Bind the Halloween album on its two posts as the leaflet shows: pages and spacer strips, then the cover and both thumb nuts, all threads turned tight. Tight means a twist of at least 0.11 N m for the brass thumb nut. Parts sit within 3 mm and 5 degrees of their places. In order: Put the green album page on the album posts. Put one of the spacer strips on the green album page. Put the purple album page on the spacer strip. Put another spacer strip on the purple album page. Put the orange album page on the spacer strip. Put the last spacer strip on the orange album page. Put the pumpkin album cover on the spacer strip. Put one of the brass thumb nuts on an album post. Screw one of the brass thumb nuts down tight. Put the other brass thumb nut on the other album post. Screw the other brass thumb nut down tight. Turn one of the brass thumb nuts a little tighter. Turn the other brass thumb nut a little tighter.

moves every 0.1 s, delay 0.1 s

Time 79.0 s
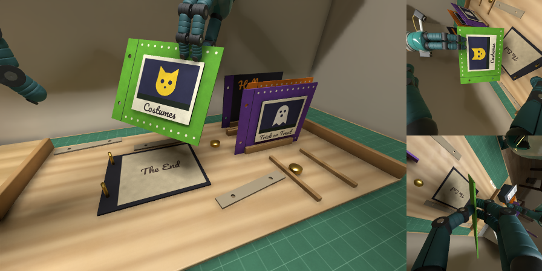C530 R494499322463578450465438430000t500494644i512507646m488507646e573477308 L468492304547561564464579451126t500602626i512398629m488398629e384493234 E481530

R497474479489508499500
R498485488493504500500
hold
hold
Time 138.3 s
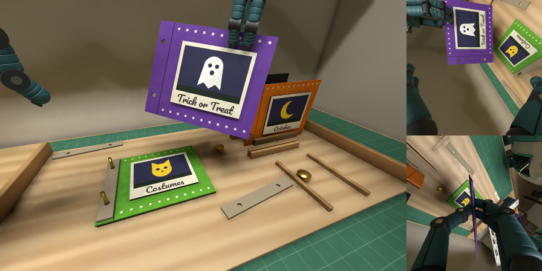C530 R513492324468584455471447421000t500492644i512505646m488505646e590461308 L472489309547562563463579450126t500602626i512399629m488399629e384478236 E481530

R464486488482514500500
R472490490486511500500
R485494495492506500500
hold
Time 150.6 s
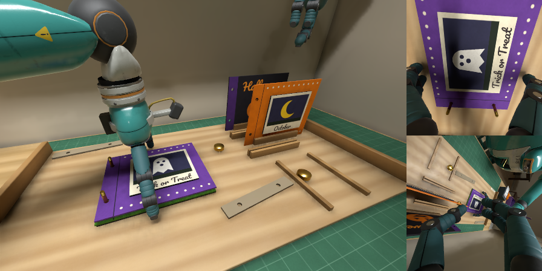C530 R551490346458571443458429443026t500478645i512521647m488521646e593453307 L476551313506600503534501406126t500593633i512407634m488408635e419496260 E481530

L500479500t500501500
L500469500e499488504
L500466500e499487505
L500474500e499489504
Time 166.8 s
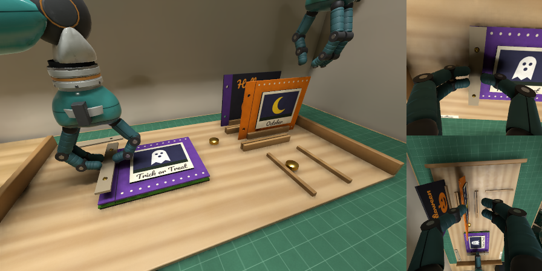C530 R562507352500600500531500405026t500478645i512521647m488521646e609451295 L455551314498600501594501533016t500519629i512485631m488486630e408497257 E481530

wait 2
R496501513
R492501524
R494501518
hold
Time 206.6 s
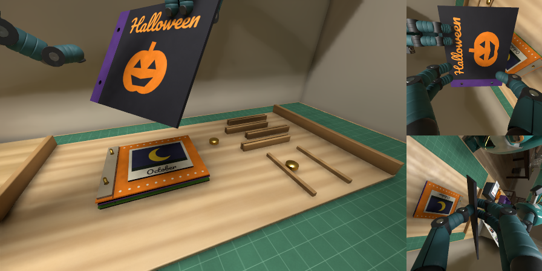C530 R495490317458571444457430443000t500493644i512508646m488508646e582456309 L470493308547562563463579450124t500571640i512429643m488429643e380479235 E481530

Lt500520489i500481490m500481490
Lt500508494i500492494m500492494
Lt500503498i500496497
L501502501t500496504i500505503m500505503
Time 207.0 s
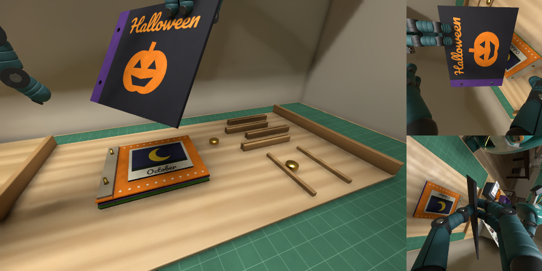C530 R495490317458571444457430443000t500493644i512508646m488508646e582456309 L470493308547562563463579450126t500601626i512399630m488400630e380479235 E481530

L507513507502499498500t500495504m500506503
L513523514503497495500t500495504
L514525516502497495500t500498501i500501501
L513520515501498497500t500496503i500503502m500502502
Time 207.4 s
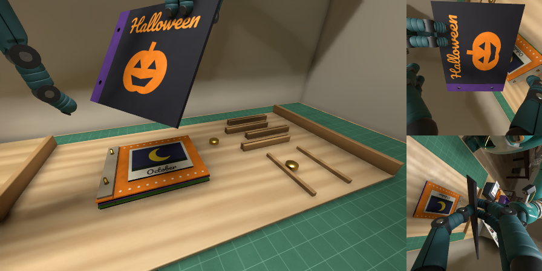C530 R495490317458571444457430443000t500493644i512508646m488508646e582456309 L473499312548558566468581452126t500597630i512405633m488407634e384487238 E481530

L511515513t500501500i500501500m500499500
L509511511t500498501i500502501m500502501
L505506506t500498502i500502502m500503502
Lt500499501i500499500m500499499
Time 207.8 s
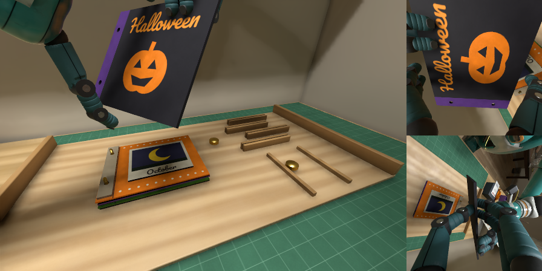C530 R495490317458571444457430443000t500493644i512508646m488508646e582456309 L478506317548557566470582451126t500595631i512406634m488408635e388491241 E481530

Li500499499
Lm500497498
L500500500t500496503i500502500m500504502
Lt500495504i500504503m500505504
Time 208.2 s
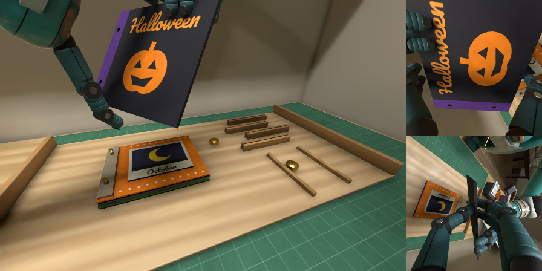C530 R495490317458571444457430443000t500493644i512508646m488508646e582456309 L478506317548557566470582452126t500595632i512406634m488406634e388491241 E481530

Li500505504
Lt500496504i500505504m500505504
Lt500496503i500507504m500506504
Lt500494504i500507504m500507504
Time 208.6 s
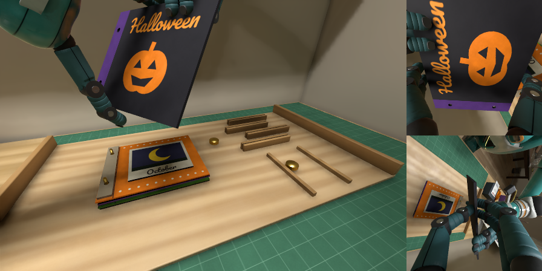C530 R495490317458571444457430443000t500493644i512508646m488508646e582456309 L478506317548557566470582452126t500589637i512411638m488412638e388491241 E481530

Lt500498502i500506504m500501501
Lt500494503i500502501m500504502
Lt500485507i500509504m500511505
Lt500475510i500516507m500519508
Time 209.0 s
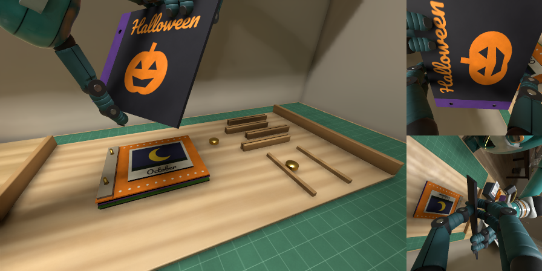C530 R495490317458571444457430443000t500493644i512508646m488507646e582456309 L478506317548557566470582452126t500587638i512414639m488414640e388491241 E481530

Lt500475510i500518508m500520508
Lt500476509i500518507m500520508
Lm500520508
Li500518507
hold
Rt500517491i500484493m500484492
Rt500506498i500494498m500494498
Rt500499500i500501500m500501500
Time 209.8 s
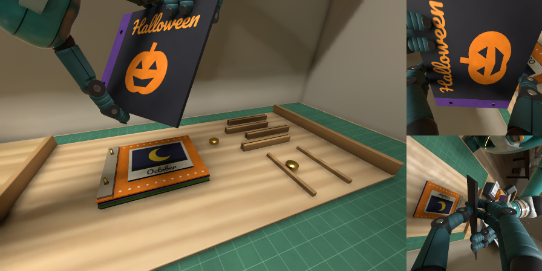C530 R495490317458571444457430443000t500492645i512508646m488508646e582456309 L478506317548557566470582452126t500585639i512415640m488415640e388491241 E481530

Rt500498500i500502500m500502500
Rt500497499i500503499m500503499
Rt500496499i500504499m500504499
Rt500488500i500510500m500511500
Rt500489501
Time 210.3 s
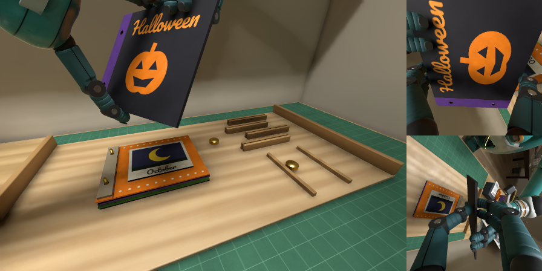C530 R495490317458571444458430443007t500488644i512512646m488512646e582456309 L478506317548557566470582452126t500584639i512415640m488415640e388491241 E481530

hold
Lt500478508i500518507m500521508
R501499501
R503495504i500501500m500501500
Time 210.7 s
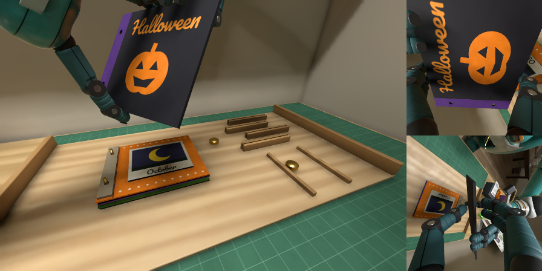C530 R495490317458571444458430443025t500478645i512520646m488520646e582456309 L478506317548557566470582452126t500585639i512416640m488416640e388491241 E481530

R506489509
R510483514
R513483517501499500500
R518495520506496500500
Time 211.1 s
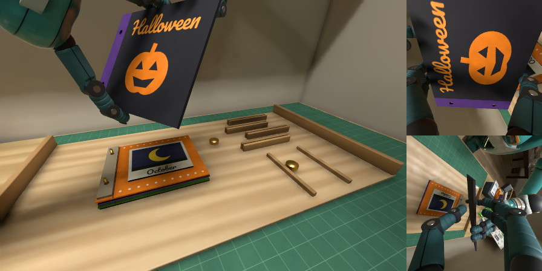C530 R499484321457571444458430443026t500478645i512521647m488521646e581454309 L478506317548557566470582452126t500585639i512416640m488416640e388491241 E481530

R522511522512492499500
R521526521516489499500
R516535518518487499500
R504541512518486498500
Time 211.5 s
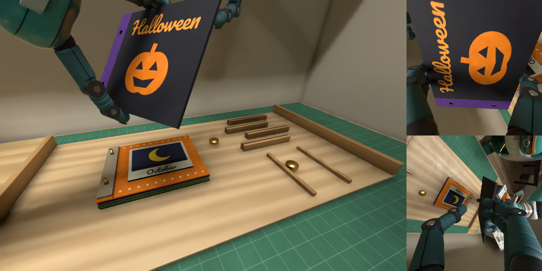C530 R508491331465581453466442426026t500478645i512521647m488521646e583455309 L478506317548557566470582452126t500585639i512416640m488416640e388491241 E481530

R494544507518486497500
R489546505518486496500
R490546506517485496500
R495546508516485495500
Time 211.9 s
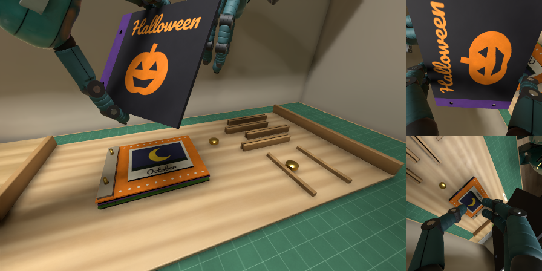C530 R506511335479593471482467408026t500478645i512521647m488521646e579460310 L478506317548557566470582452126t500585639i512416640m488416640e388491241 E481530

R502546511516485495500e492509502
R506546512516484494500
R507545513515485493500
R506539511512487494500
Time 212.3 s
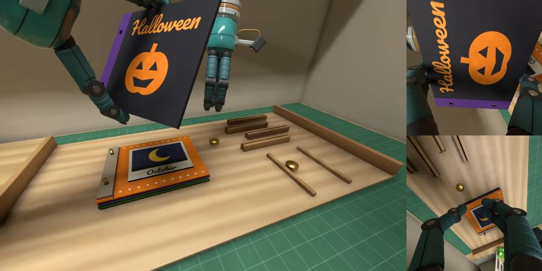C530 R507532340493599490503490401026t500478645i512521647m488521646e575465311 L478506317548557566470582452126t500585639i512416640m488416640e388491241 E481530

R505529509509490495500
R503516505505494497500
hold
hold
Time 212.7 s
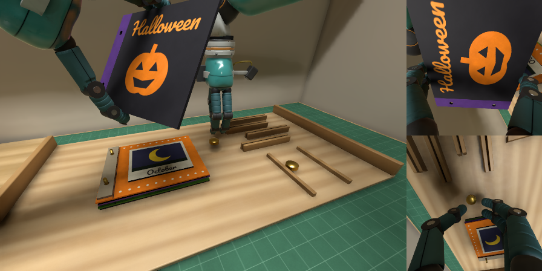C530 R509542344500600500515500401026t500478645i512521647m488521646e574468311 L478506317548557566470582452126t500585639i512416640m488416640e388491241 E481530

hold
hold
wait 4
R500511502
R499521505
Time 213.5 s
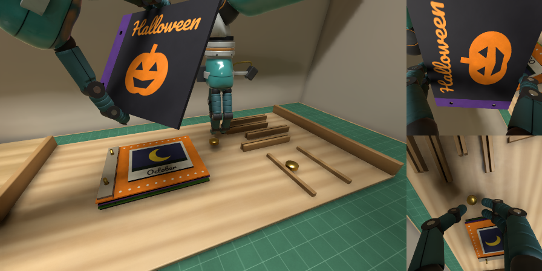C530 R509544344500600500515500401026t500478645i512521647m488521646e573468311 L478506317548557566470582452126t500585639i512416640m488416640e388491241 E481530

R498521504
R499515502
R500511500500501500500
R500509500
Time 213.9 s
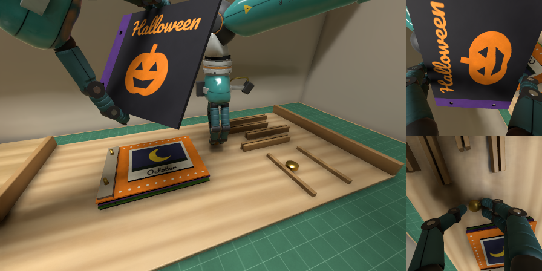C530 R509551346500600500514500401026t500478645i512521647m488521646e571473311 L478506317548557566470582452126t500585639i512416640m488416640e388491241 E481530

R500505500500500500500
R500502500
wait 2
Rt500505500i500495500m500495500
hold
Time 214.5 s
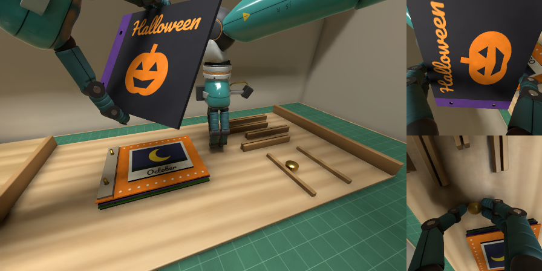C530 R509553346500600500514500401025t500479645i512520647m488520646e571474311 L478506317548557566470582452126t500585639i512416640m488416640e388492241 E481530

Rt500505500i500495500m500495500
Rt500500501i500495500m500495500
Rt500499500i500495500m500500499
Rt500505498i500497499m500496499
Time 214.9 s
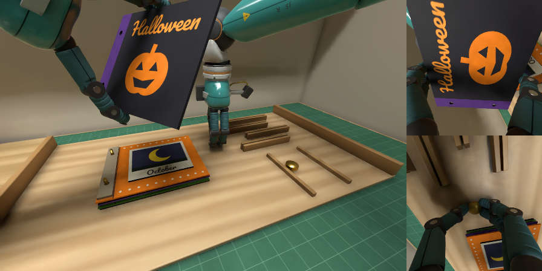C530 R509553346500600500514500401018t500480646i512515647m488517647e571474311 L478506317548557566470582452126t500585639i512416640m488416640e388492241 E481530

Rt500517493i500491496m500489496
Rt500522490i500487494m500485494
R500496500t500520491
R500487499m500484494
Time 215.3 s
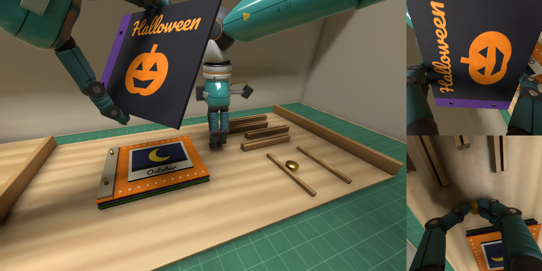C530 R509552346500600500514500401014t500484645i512514646m488516646e571473311 L478506317548557566470582452126t500585639i512416640m488416640e388492241 E481530

R500481499t500518492i500487495
R500479500
R500484500
hold
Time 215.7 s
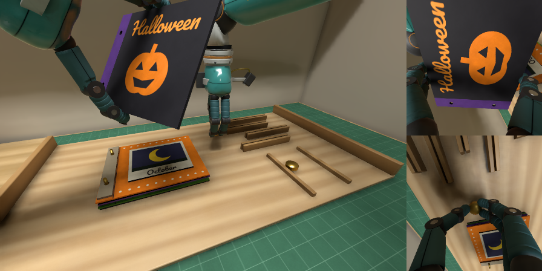C530 R509544345500600500514500401014t500484645i512514646m488516646e573469311 L478506317548557566470582452126t500585639i512416640m488416640e388491241 E481530

R500499500
hold
hold
R502496500504500502500
R506491501508500505500
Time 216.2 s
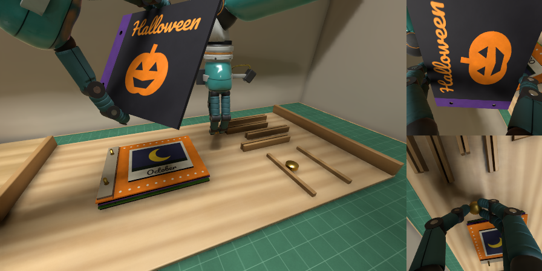C530 R509543345499600502514502401014t500484645i512514646m488516646e574468311 L478506317548557566470582452126t500585639i512416640m488416640e388492241 E481530

R510486502512500507500
R511485502514500508500 L500501500
R511484502515500509500 L501506501495497500500
R511484502515500509500 L502512502489494499500e509503511
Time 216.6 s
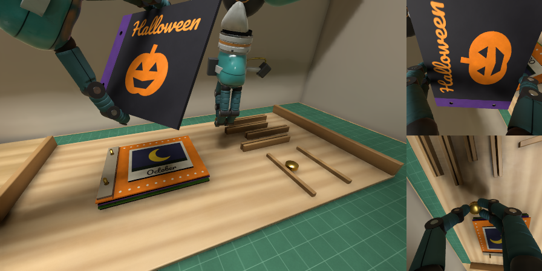C530 R513537347488597523513524404014t500484645i512514646m488516646e588464307 L478507318547559566470581449126t500585639i512416640m488416640e388492242 E481530

R511484502515500509500e530489488 L503517503484492499500e514502515
R511485502515500509500 L504522504480490499500
R511483503515500509500 L504523505479488500500
R511485502515500508500 L504525504479487501500
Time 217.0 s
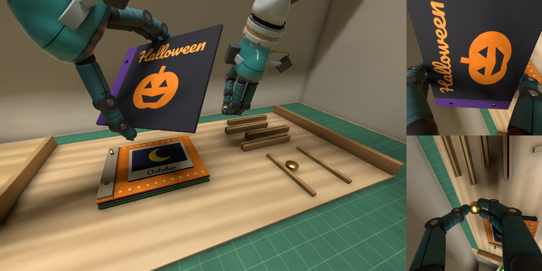C530 R518529348476586544508547412014t500484645i512514646m488516646e601460301 L479517319539575553481563425126t500585639i512416640m488416640e395492249 E481530

R511484502515500509500 L504523504481487502500
R511485502515500509500 L504523504481486502500
R509487502513500507500 L504524504482485503500i500517507m500521508
R506490501510500506500 L504524505482485504500
